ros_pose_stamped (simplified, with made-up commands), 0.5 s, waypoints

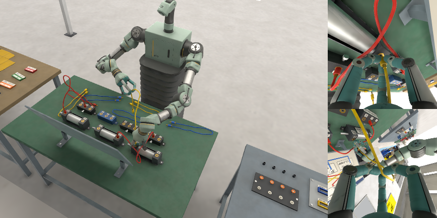R 450 -30 280, 35 87 -34, -36 46 81, 7, tips 0 -12 132, 10 4 132, -11 6 133. L 654 119 91, 3 -33 -94, 97 -23 11, 9, tips 0 12 145, 10 -6 145, -12 -9 146. Base. Camera 1334 586 1234, -64 -28 -71, -45 89 6
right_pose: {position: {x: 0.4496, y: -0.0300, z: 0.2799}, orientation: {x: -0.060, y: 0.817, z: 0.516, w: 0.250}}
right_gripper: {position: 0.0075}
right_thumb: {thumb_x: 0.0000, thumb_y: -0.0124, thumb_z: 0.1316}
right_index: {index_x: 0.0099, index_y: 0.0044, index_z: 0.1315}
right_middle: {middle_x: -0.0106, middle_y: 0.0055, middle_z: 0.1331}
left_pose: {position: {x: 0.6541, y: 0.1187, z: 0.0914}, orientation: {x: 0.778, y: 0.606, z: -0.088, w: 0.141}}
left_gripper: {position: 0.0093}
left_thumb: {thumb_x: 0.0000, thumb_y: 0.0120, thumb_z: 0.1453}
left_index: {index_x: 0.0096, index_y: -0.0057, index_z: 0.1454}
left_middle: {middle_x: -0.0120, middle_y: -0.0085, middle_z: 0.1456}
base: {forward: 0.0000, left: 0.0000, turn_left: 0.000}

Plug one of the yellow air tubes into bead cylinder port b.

right_pose: {position: {x: 0.4499, y: -0.0297, z: 0.2799}, orientation: {x: -0.060, y: 0.817, z: 0.516, w: 0.250}}
right_gripper: {position: 0.0000}
right_thumb: {thumb_x: 0.0000, thumb_y: -0.0094, thumb_z: 0.1299}
right_index: {index_x: 0.0045, index_y: 0.0026, index_z: 0.1290}
right_middle: {middle_x: -0.0046, middle_y: 0.0030, middle_z: 0.1289}
left_pose: {position: {x: 0.6532, y: 0.1205, z: 0.0794}, orientation: {x: 0.779, y: 0.605, z: -0.084, w: 0.141}}
left_gripper: {position: 0.0238}
left_thumb: {thumb_x: 0.0000, thumb_y: -0.0135, thumb_z: 0.1286}
left_index: {index_x: -0.0198, index_y: 0.0119, index_z: 0.1192}
left_middle: {middle_x: 0.0188, middle_y: 0.0120, middle_z: 0.1196}
base: {forward: 0.0001, left: 0.0002, turn_left: 0.000}
